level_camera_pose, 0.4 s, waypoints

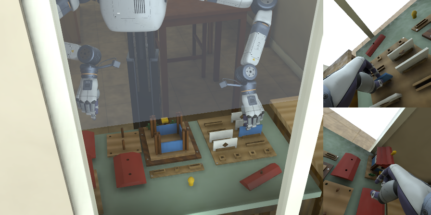R -287 865 1203, 0 100 0, -7 0 -100, 11, tips 15 28 125, 15 65 125, 6 43 74, -10 40 66, -21 39 59. L 315 1012 1282, 0 100 1, -19 -1 98, 0, tips 18 -37 124, 18 -55 123, 6 -43 72, -10 -40 64, -21 -39 58. Base. Camera 1066, -2 57 82, 100 4 0
R428716551500600500493500400011t500500500i500500500m500500500r500500500l500500500 L579753570500600501481499598000t500500500i500500500m500500500r500500500l500500500 B500500500

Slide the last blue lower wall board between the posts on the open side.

Rl500500499 L577742570501600500490500600000t501496499i500504498
